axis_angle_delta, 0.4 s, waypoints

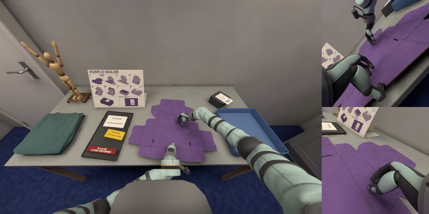R 540 -132 19, -27 40 -88, 93 35 -13, 12, tips 13 27 105, 18 52 105, 4 50 104. L 322 -61 31, 11 -1 -99, -99 9 -11, 30, tips 12 -10 91, 13 -67 91, 5 -36 63. Base. Head 0 45. Camera 95 1 685, 67 0 -74, 0 -100 0

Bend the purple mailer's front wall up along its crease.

right position: -0.4 -0.1 -0.9; rotation: -0.23 0.97 0.07 0.9; gripper: 1.7; index: 0.0 0.0 0.0; middle: -0.2 1.1 0.5
left position: 1.7 -0.2 5.1; rotation: -0.06 1.00 -0.07 0.7; gripper: 2.6; thumb: 0.1 -0.3 -0.2; index: 0.0 0.0 0.0; middle: 0.0 0.0 0.0
base: 0.0 0.0 0.0
head: -0.1 0.1
